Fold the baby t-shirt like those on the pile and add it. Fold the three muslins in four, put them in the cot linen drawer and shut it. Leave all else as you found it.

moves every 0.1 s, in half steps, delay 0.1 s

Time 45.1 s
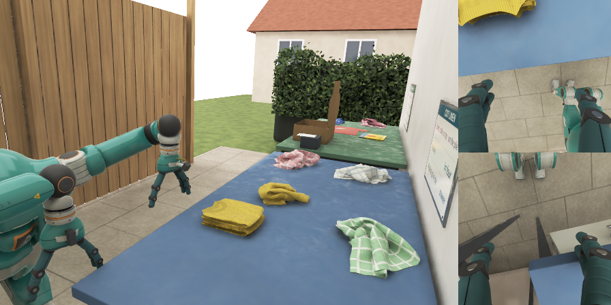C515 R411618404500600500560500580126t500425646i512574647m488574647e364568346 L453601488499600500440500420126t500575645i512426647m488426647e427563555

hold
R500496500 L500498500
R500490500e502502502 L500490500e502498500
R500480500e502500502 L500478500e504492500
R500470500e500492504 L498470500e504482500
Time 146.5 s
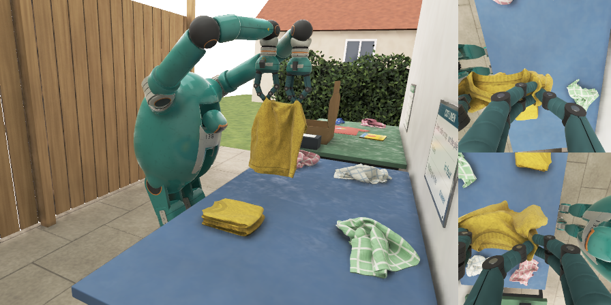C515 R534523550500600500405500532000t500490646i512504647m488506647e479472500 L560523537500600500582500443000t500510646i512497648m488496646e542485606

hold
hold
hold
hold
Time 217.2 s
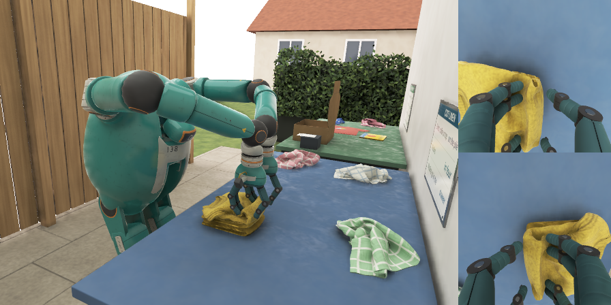C515 R515598457499600508411495545037t500472645i512526646m488527646e452513424 L528598482500600500590500456037t500528645i512474646m488474646e527518553

R507504496 L505504497
R507502496 L505504497
R505500497 L505500497
R504488498 L504488498m500501500
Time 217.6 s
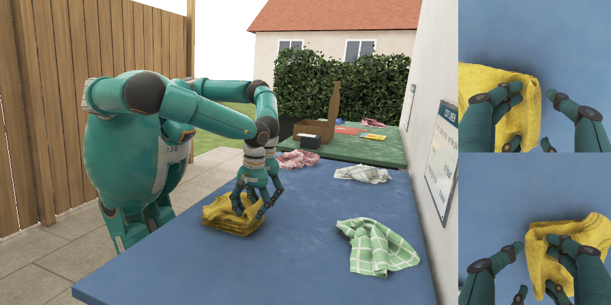C515 R517599457499600508411495545036t500473645i512526646m488526647e453513424 L529599481500600500590500456037t500527645i512473646m488473646e527519552

R502474499 L501474497i500501500
R500458500 L500460500
R498452501 L500452500
R496458500 L499456503
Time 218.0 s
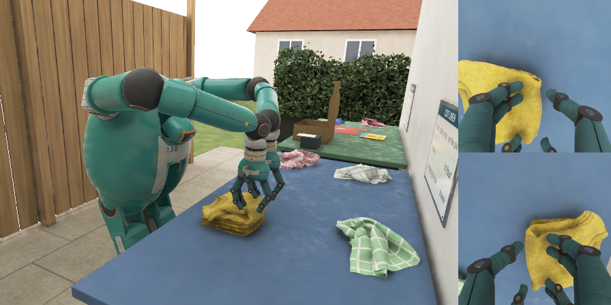C515 R517591456499600508411495545036t500473645i512526646m488526647e452510424 L529591481500600500590500456036t500527645i512474646m488474646e527514553

R493468499497500499500 L497468508
R481472494496500500500 L494474519
R463474490496500500500e471470488 L488476533
R445478485496500500500 L481478550
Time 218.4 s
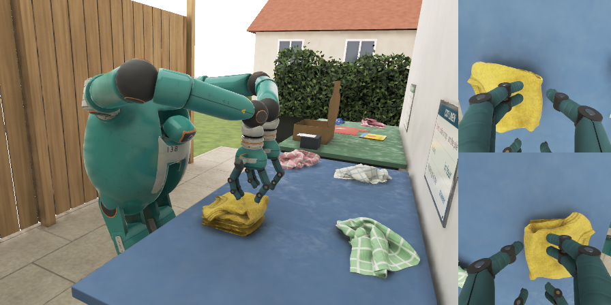C515 R514585455499600506411497545036t500473645i512526646m488526647e449507423 L528585484500600500590500456036t500527645i512474646m488474646e528511555

R432482481496500500500 L475482565500502500500
R419488474494500501500 L472488577
R414490472495500498500 L470492583
R423494477496500500500 L473494574
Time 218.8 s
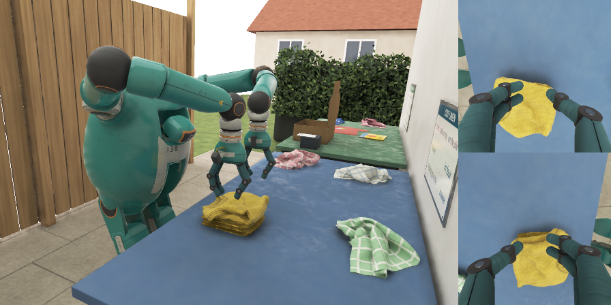C515 R496581450501600501411500545036t500473645i512526646m488526647e432500415 L522581501501600500589499455036t500527645i512474646m488474646e533504572

R440498484 L477498557501502502500e506484546
R469500491 L489500531
hold
hold
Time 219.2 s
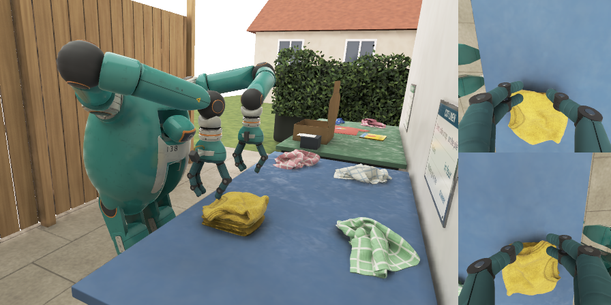C515 R487580448500600500411500545036t500473645i512526646m488526647e425499413 L518580509500600499589499455036t500527645i512474646m488474646e534502579

hold
hold
R500500500
R499504498502502499500 L500504500496498502500
R496508497507504496500 L499508503494496505500
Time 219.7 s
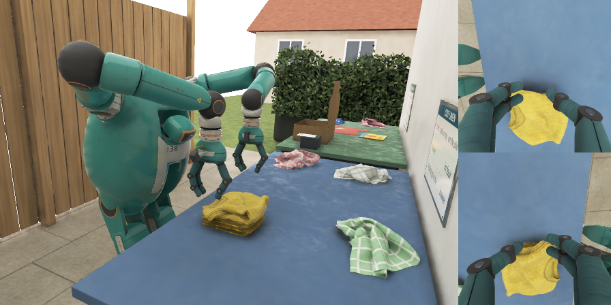C515 R488581448500600501411500545036t500473645i512526646m488526647e425500413 L519580509500600500589500455036t500527645i512474646m488474646e534502579

R494514496514506493500 L498514505487494509500
R494520496521510492500 L496522506480490513500
R492524497525512492500 L495526507478490514500
R492526497527512491500 L497526508477490516500
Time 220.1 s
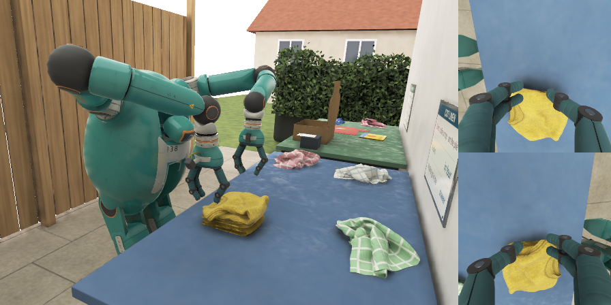C515 R487583447504599510413499549036t500473645i512526646m488526647e420502411 L518584509494599490591501459036t500527645i512474646m488474646e536506586

R491526496526510489500e459516490 L497526508477488516500
R491526496526510489500e460514491 L496526509477488516500
R489526497527512491500 L495526507476490515500
R491524496527512491500 L495524507476490515500
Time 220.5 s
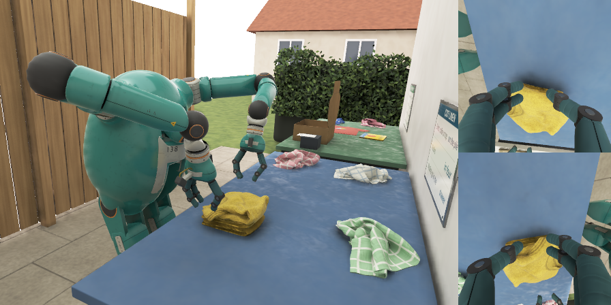C515 R485589447513595529417494556036t500473645i512526646m488526647e411506409 L517589511484595472594506467036t500527645i512474646m488474646e537513598

R493524495522510491500 L495524507480490514500
R494518496517508494500 L498520505485492510500
R495510498511504495500 L499512503490496507500
R499504498
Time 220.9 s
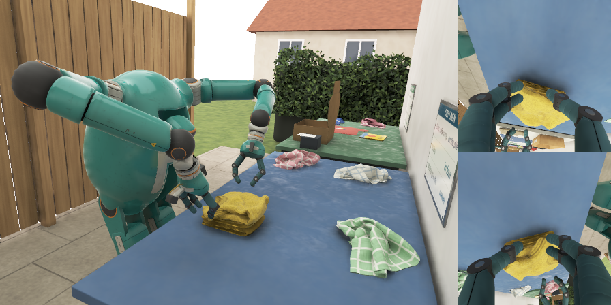C515 R483594447521588543421489561036t500473645i512526646m488526647e405510408 L516594512478588457596510473036t500527645i512474646m488474646e537520607

hold
hold
hold
R502506504496494500500 L498504496502506495500
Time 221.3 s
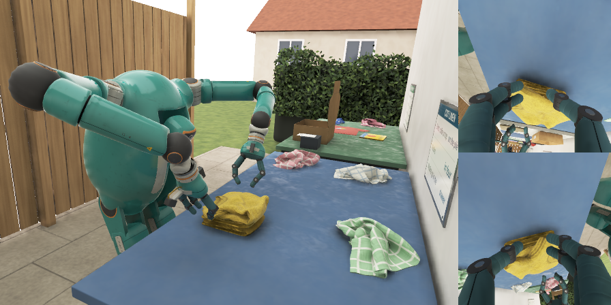C515 R483594447523587545422489561036t500473645i512526646m488526647e404511408 L516594512477587456596511473036t500527645i512474646m488474646e537521608

R505510509492488497500 L496508493503512492500
R509514513487480496500 L494512488504520487500
R511516517484474495500 L495514485507526483500
R512516519482472496500 L494512483506528481500e503492453
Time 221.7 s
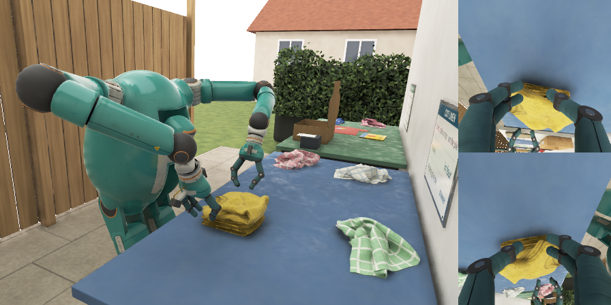C515 R485597449519590540413496550036t500473645i512526646m488526647e409512408 L515597510480590462591504460036t500527645i512474646m488474646e538521602

R512514519481472494500 L494512483506528481500e501490454
R512510519484474495500 L494510483505526484500
R509508518485478497500 L492510484504522487500
R509506518490486498500 L492506484503514492500
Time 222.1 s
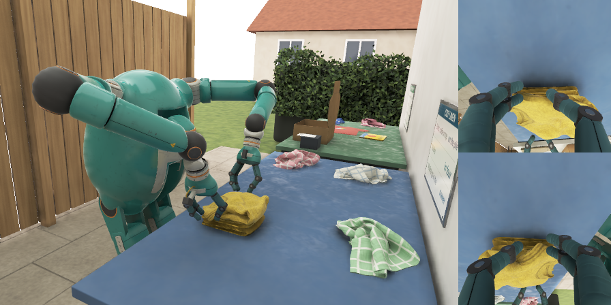C515 R487600453516594531405505532036t500473645i512526646m488526647e416512409 L513599506484594469582495443036t500527645i512474646m488474646e538520593

R509504518e522496504 L492504484
R509504518 L492506484
R510504520 L492506484
R509504518 L492504484
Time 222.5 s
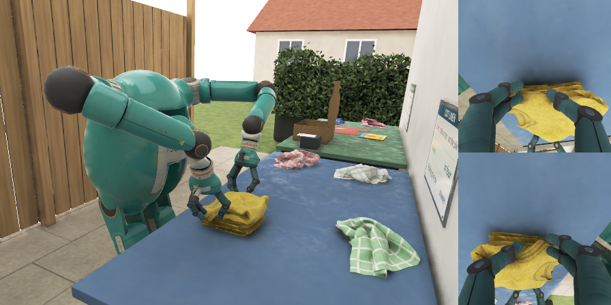C515 R489601457515594530405506529036t500473645i512526646m488526647e419512409 L512600503484594469580494441036t500527645i512474646m488474646e538520589

R509502518 L491504482
R509502518 L492504484
R508502516 L492502484
R507500514 L494502488
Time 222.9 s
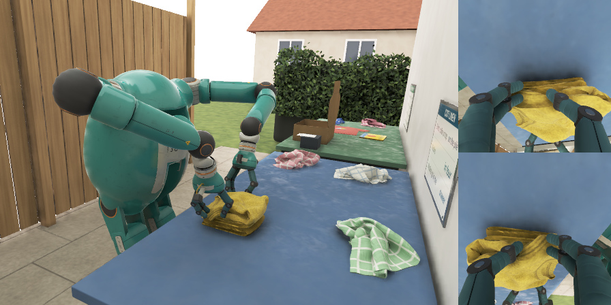C515 R491601461515594530405506530036t500473645i512526646m488526647e424513410 L510601499484594469580494441036t500527645i512474646m488474646e538522585

R505500511 L495502491m500499500
R503500505 L497500495
hold
hold
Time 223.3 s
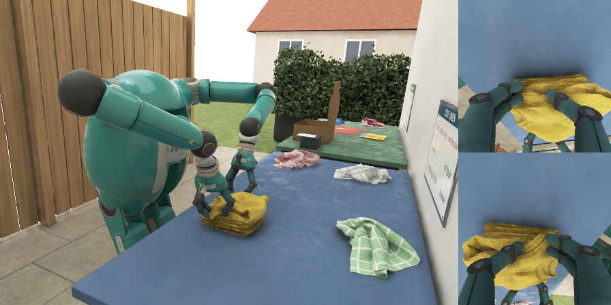C515 R492601462515594530405506530036t500473645i512526646m488526647e425513410 L509601498484594469580494441036t500527645i512474646m488474646e538522583

Lm500499501
hold
R498500496 L502502504
R495500491 L505500509
R491498482 L508500516
R487496475 L511498526
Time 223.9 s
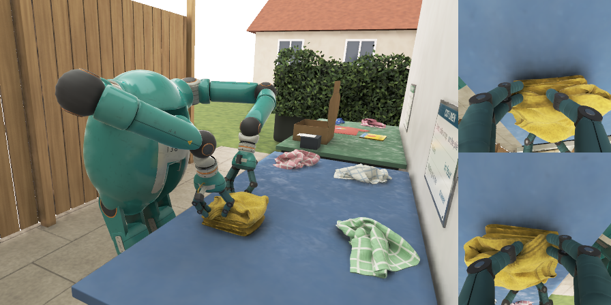C515 R491601460515594531405506530036t500473645i512526646m488526647e423513410 L510601499484594469580494441036t500527645i512474646m488474647e538522585

R486494473 L513494529502498499500
R485490472500502500500 L515490530
R487484466497508504500 L519482528504494500500m500500499
R490474463496512506500 L524472526507488501500
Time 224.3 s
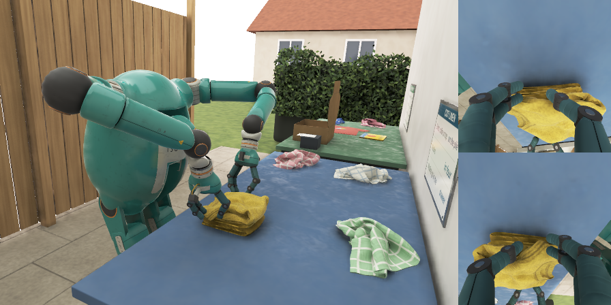C515 R488599455515594530405505531036t500473645i512526646m488526647e419512409 L513600505485594470581494442036t500527645i512474646m488473647e538520590

R495460460495514507500e481472503 L530460523510484502500e498464519
R501448457496516509500e484468504 L537450524510484502500e496458518
R502448461496514509500 L535448520509486500500
R502458470496510506500 L528458515507488501500
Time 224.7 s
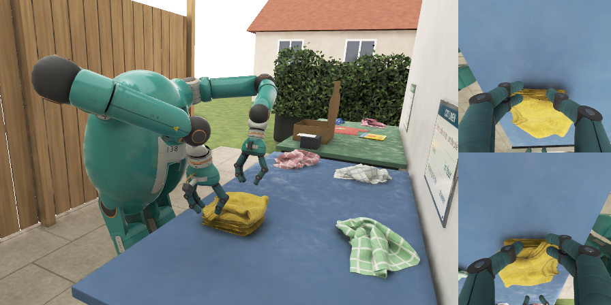C515 R487590445513596525409501541036t500473645i512526646m488526647e414507409 L520590511487596475587498451036t500527645i512474646m488474646e538513595

R502474479497508504500 L518474509
L508490503502498499500
R500498500500500500500 L502498499
hold
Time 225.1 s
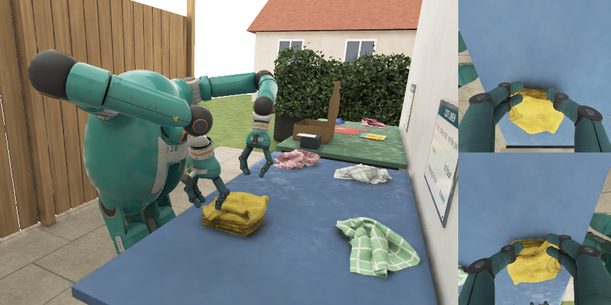C515 R487586442511597523411500545036t500473645i512526646m488526647e412505409 L523586512488597477589500455036t500527645i512474646m488474646e537510597

R500500500
R508500507 L498500487
R521502519498500501500 L496500471
R534502532 L493500452502500499500
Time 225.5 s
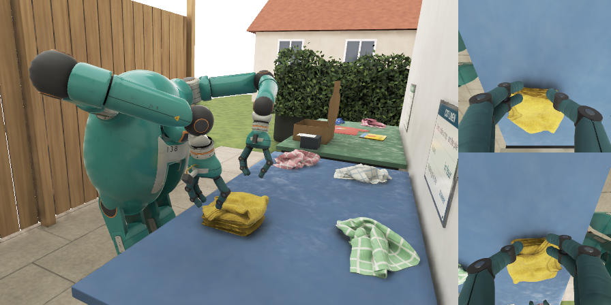C515 R489585443511597523411500545036t500473645i512526646m488526647e413505410 L523585510489597477589500455036t500527645i512474646m488474646e537510596

R546500542498500501500 L492502437504500498500
R549500547496500502500e565496516 L492502432504500498500
R548502545496500502500e564494519 L491502435504500498500
R542504539496500502500 L494502445
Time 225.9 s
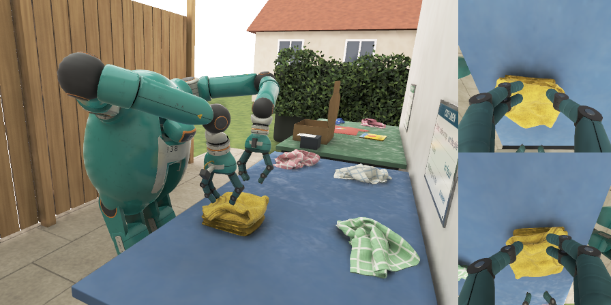C515 R500586453510597521411500545036t500473645i512526646m488526647e429505413 L521586495489597480589500455036t500527645i512474646m488474646e536511579

R536506535496500502500 L495506451503500496500
R534506532 L498508456
R532514527 L498514465
R524522521 L501522475
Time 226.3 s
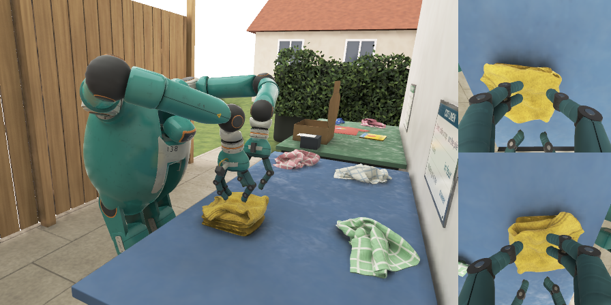C515 R506587459509598519411500545036t500473645i512526646m488526647e437506416 L520587487490598481589500455036t500527645i512474646m488474646e534512570

R518528513 L503528480
R514530506 L504528487
R509528500 L505526493
R505524497 L505524497
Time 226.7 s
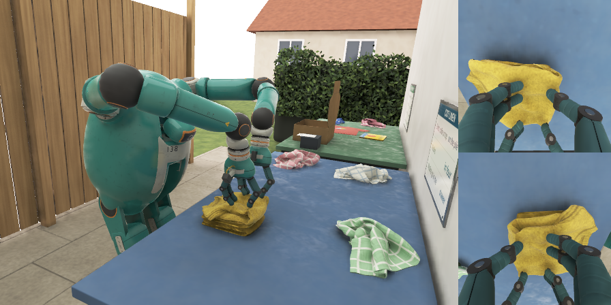C515 R510593462509598519411500545036t500473645i512526646m488526647e443509418 L521593483490598481589500455036t500527645i512474646m488474646e533516566

R505524497e509506504 L506524499
R505524497 L505524497
R505522497 L505522497
R503522496498500501500 L504518498
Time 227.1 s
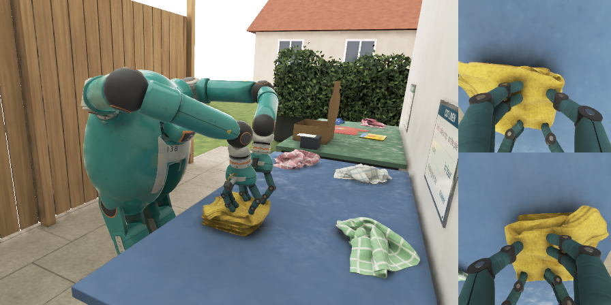C515 R511598462509598519411500545036t500473645i512526646m488526647e444511419 L522598482490598481589500455036t500527645i512474646m488474646e533520565

R504514498i500499500 L502514499
R502510499 L501512502
L503510501502500499500i500499501
hold
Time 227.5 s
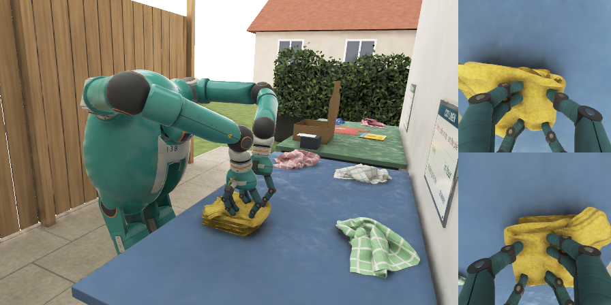C515 R512601461509598519411500545036t500473645i512526646m488526647e446513419 L522600482490598481589500455036t500527645i512475645m488474646e533521564

Ri500500501 L503508501i500499502m500500501
Li500499502
Rm500499500
Ri500500501 Li500498502m500501500
hold
hold
Ri500500501 Li500498502
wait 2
Ri500500501 Lt500500501i500497503
R500498500 L503504501
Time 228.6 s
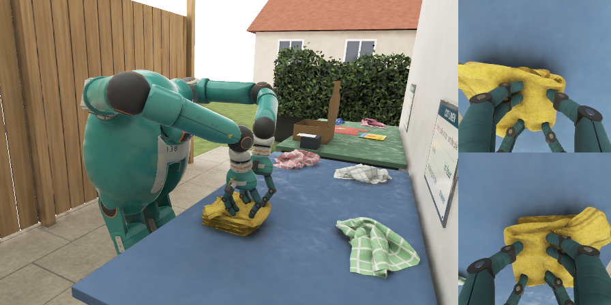C515 R512601461509598519411499545036t500473645i512526647m488526647e446513419 L522600482490598482589501455036t500527645i512475646m488474647e533521564

R500488500 L503494501i500497502
R500476500 L500482500
R500462500 L500468500
R500454500 L501458502t500500499i500498500
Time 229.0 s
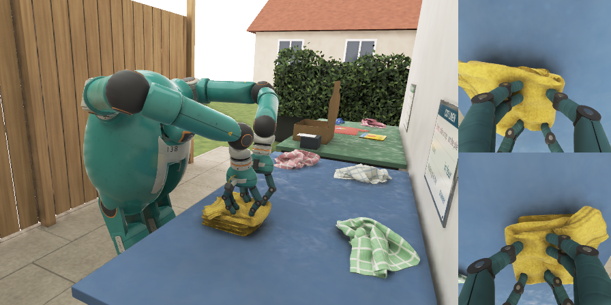C515 R512598461509598519411499545036t500473645i512526647m488526647e445512419 L522598482490598482589501455036t500527646i512473648m488474647e533520564

R500458500498500501500i500500499 L499458503502500499500i500500499
R492464497495500503500 L497462508505500497500i500502499
R481466489491500505500e493466504 L498466519509500495500i500502499
R469466482488500506500e484464499 L497468533512500494500i500501499e497460508
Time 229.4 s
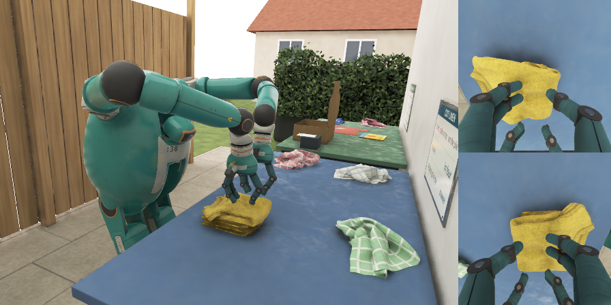C515 R511589461508598516411500545036t500473645i512526647m488526647e443507419 L522589483492598484589500455036t500527645i512473648m488474647e533514565

R457468473486500507500e472470494 L495470547512498494500
R444472466488500506500e458474488 L493470562512498494500
R434474459488500508500e446476483 L493474573515500495500
R437482460488500508500m500501500e450482485 L492480572513500495500
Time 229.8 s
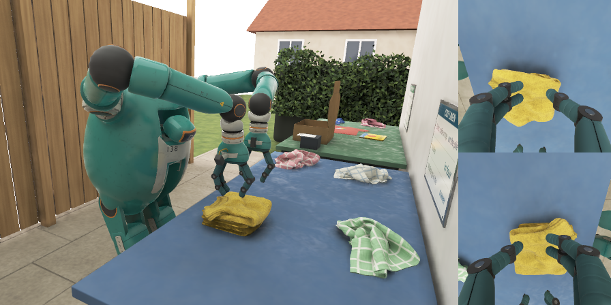C515 R502581455504600507411501545036t500473645i512526646m488526647e436500417 L522582493497600492589499455036t500527645i512474647m488474647e533505569

R450486467491500505500e459486490 L494486559510500497500
R468490481495500503500 L499488537505500497500
R485500492 L499500516
hold
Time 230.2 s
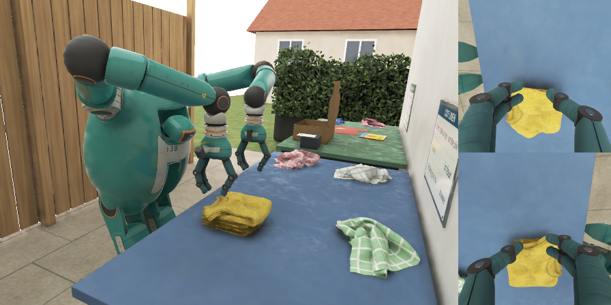C515 R490578448501600500411500545036t500473645i512526646m488526647e427497415 L520578507500600500589499455036t500527645i512474647m488474647e533500578

hold
hold
hold
R499500503501508502500
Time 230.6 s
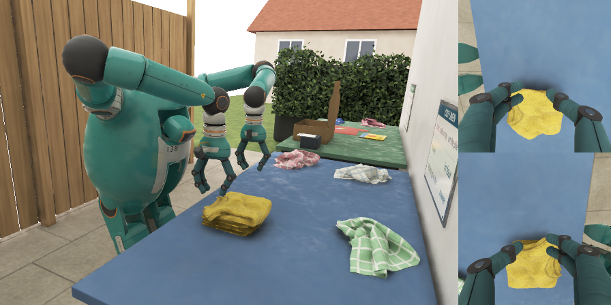C515 R490578448500600500411500545036t500473645i512526646m488526647e427497415 L520578507500600500589500455036t500527645i512474647m488474647e533500577

R501502506503516501500
R501502511503524501500
R500502513503530501500
R499502516503532501500
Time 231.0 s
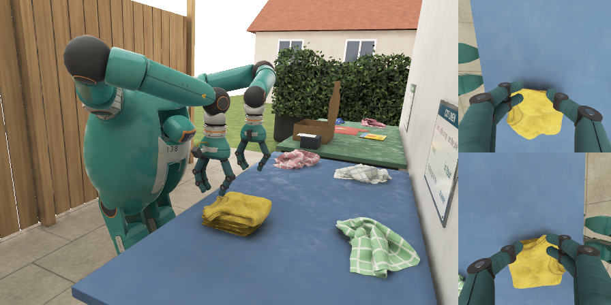C515 R490578450500600502420499559036t500473645i512526646m488526647e428497415 L520578506500600500589500455036t500527645i512474647m488474647e533500577

R499504516505534502500
R498506514505534502500
R500506513505532502500
R500506513504532500500e504494503
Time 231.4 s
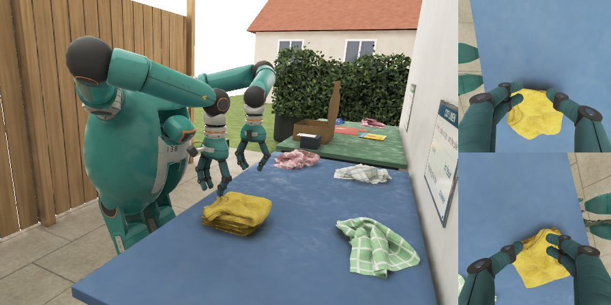C515 R490579453499600505435496576036t500473645i512526646m488526647e428497415 L520578506500600500589500455036t500527645i512474647m488474647e533500577

R500506513503534501500
R500506513504534503500
R499506512505532502500
R499508512504532500500
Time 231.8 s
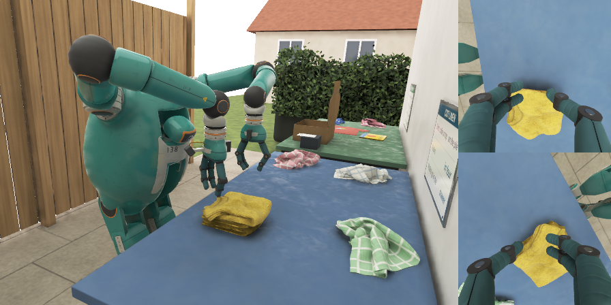C515 R490580456500600508456493590036t500473645i512526646m488526647e429497416 L520578507500600500589500455036t500527645i512474647m488474647e534501577

R501510511504534500500
R501510511505532502500
R499510512505532502500
R499512512503532501500
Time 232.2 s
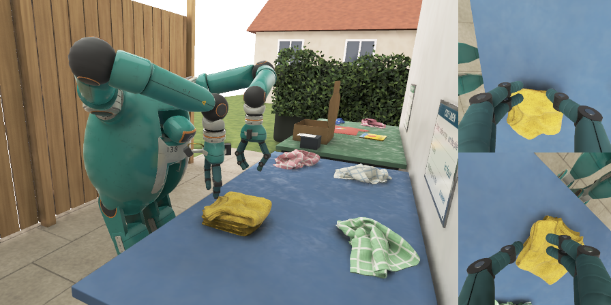C515 R490582458502599511480490597036t500473645i512526646m488526647e429497415 L520578506500600500589500455036t500527645i512474647m488474647e534501577

R500512509503532501500e504496503
R503512510505534502500
R501510511505534502500
R500512509503532501500
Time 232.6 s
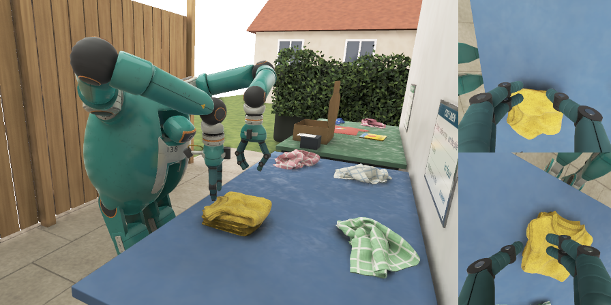C515 R490585461504599513509486599036t500473645i512526646m488526647e430498416 L520578506500600500589500455036t500527645i512474647m488474647e534501577

R500512509503532501500
R501514511505532502500
R503514510505532502500
R502514508504532500500
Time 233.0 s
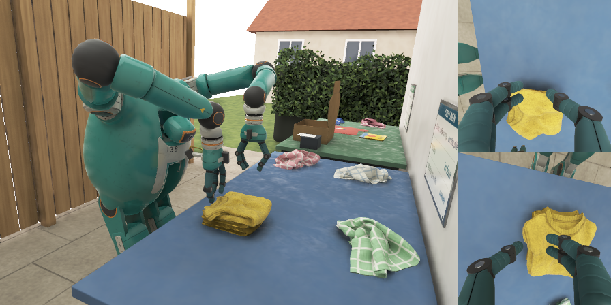C515 R491587463506599515530484594036t500473645i512526646m488526647e431498415 L520578506500600500589500455036t500527645i512474647m488474647e534501577

R502514508503528501500e506498504
R502516508
R504518507500504500500
R501524506
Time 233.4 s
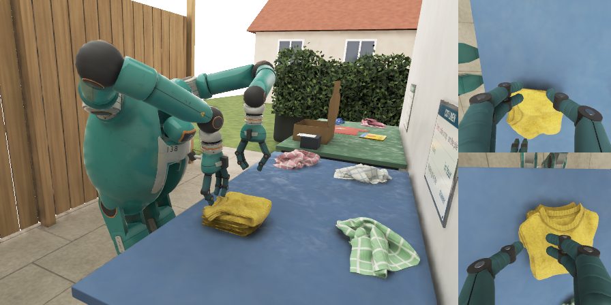C515 R491591465508599515544483588036t500473645i512526646m488526647e432499416 L520578506500600500589500455036t500527645i512474647m488474647e533500577

R501524506 L500500500
R504526507
R504526507
R503522505
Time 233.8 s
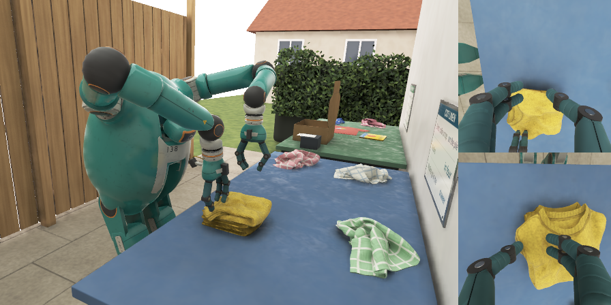C515 R492596466508599515544483588036t500473645i512526646m488526647e435502416 L520578506500600500589500455036t500527645i512474647m488474647e534500577

R501516502
R501508502
hold
hold
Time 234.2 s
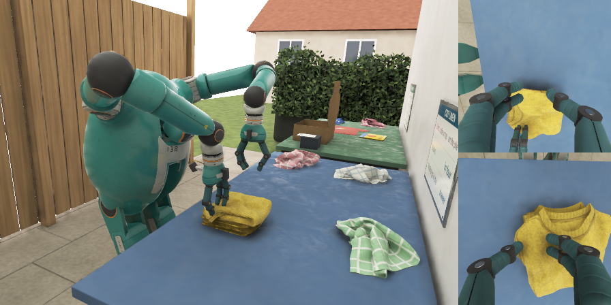C515 R492599467508599515544483588036t500473645i512526646m488526647e437504417 L520578506500600500589500455036t500527645i512474647m488474647e533500577

hold
R500504500t500505500i500495500m500495500
R500508500
Rt500505500m500495500
Rt500505500i500495500m500495500
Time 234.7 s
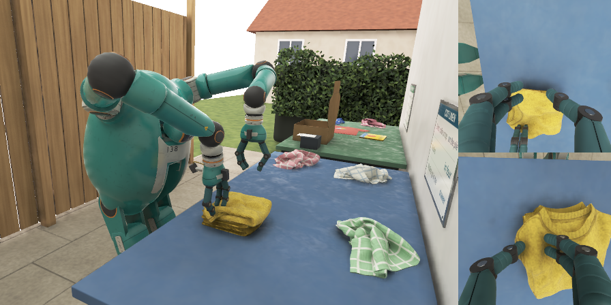C515 R492600467508598515544483588028t500477645i512522646m488523647e438504417 L520578507500600500589500455036t500527645i512474647m488474647e533500577

Rt500505500i500495500m500495500
Rt500505500i500495500m500495500
Rt500505500i500495500m500495500
Rt500505500i500495500m500495500
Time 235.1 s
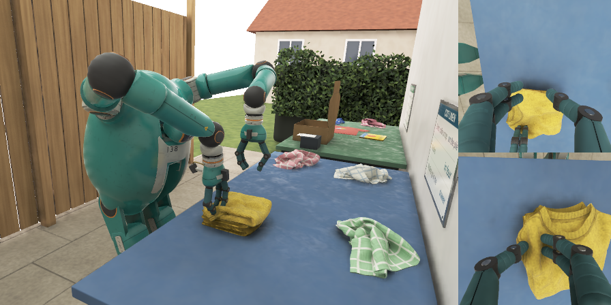C515 R492600467508599515544483588016t500483645i512516647m488517647e438504417 L520578507500600500589500455036t500527645i512474647m488474647e533500577

Rt500505500i500495500m500495500
Rt500505500i500495500m500495500
Rt500505500i500495500m500494500
Rt500505500i500495500m500494500
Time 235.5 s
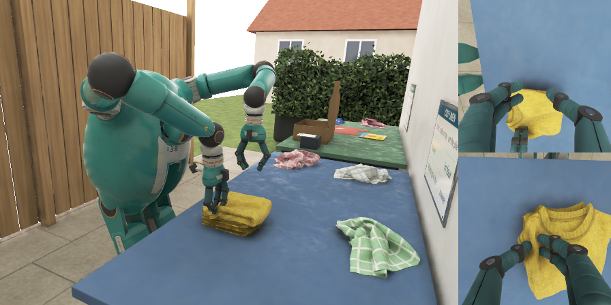C515 R492600467508599515544483588007t500488646i512512647m488512647e438504417 L520578507500600500589500455036t500527645i512474647m488474647e533500577

Rt500505500i500495500m500494500
Rt500506500i500494500m500493499
Rt500507500i500494500m500492499
Rt500502499i500493499m500492499
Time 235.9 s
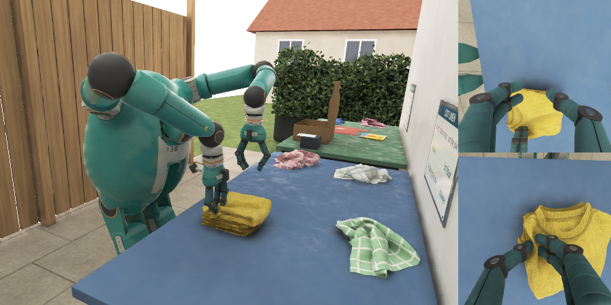C515 R492600467508598515544483588001t500491647i512508648m488509648e438504417 L520578507500600500589500455036t500527645i512474647m488474647e533500577

Rt500505498i500495498m500495498
Rt500515493i500488495m500488495
Rt500525488i500482491m500482491
Rt500530483i500478488m500477488
Rt500528483
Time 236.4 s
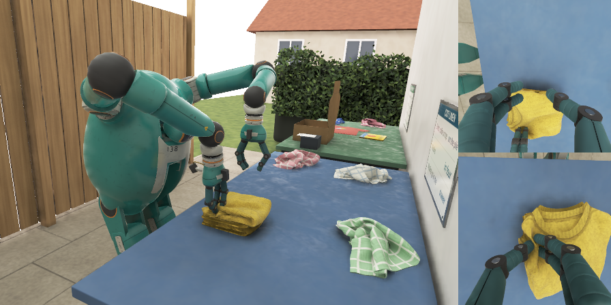C515 R492600467508598515544483588000t500492647i512507648m488507648e438504417 L520578507500600500589500455036t500527645i512474647m488474647e534500577

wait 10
R500494500504500498500
R502486499507500496500
R503478501511500495500
R504472503514500493500t500527484
